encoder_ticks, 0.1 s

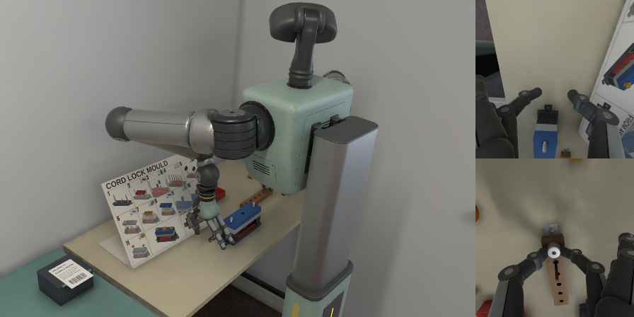R joints 80 64 -121 95 -52 -6 -63, 419 -428 40, -4 0 -100, -100 -6 4, 16, tips 0 -19 145, 23 98 133, 0 15 146, -23 97 134. L joints 83 18 -122 125 -65 -25 18, 295 86 93, 0 0 -100, 100 9 0, 42, tips 0 30 145, 23 -102 129, 0 -29 147, -23 -100 131. Torso joints 865. Base. Camera -600 1012 1018, 58 -69 -44, -74 -67 8
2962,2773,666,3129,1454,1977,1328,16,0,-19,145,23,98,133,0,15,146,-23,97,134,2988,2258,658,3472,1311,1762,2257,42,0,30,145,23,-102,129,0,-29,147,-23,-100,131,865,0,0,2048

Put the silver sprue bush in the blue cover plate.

2978,2787,672,3148,1433,1975,1332,1,0,-6,140,23,92,138,0,-3,139,-23,90,139,2988,2258,658,3472,1311,1761,2258,42,0,31,145,23,-102,130,0,-29,147,-23,-103,128,865,0,0,2048
